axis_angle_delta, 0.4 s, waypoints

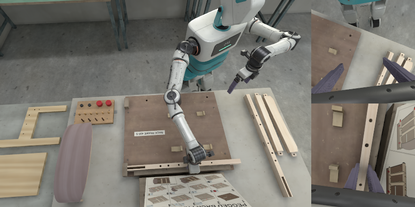R 555 -536 864, 0 0 -100, 88 -48 0, 25. L 369 -56 1054, 0 0 -100, 0 100 0, 128. Base. Camera 599 -781 1911, -40 25 -88, 54 84 0

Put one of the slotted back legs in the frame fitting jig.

right position: 0.0 0.0 0.1; gripper: 4.2
left position: 0.0 0.0 0.0
base: 0.0 0.0 0.0
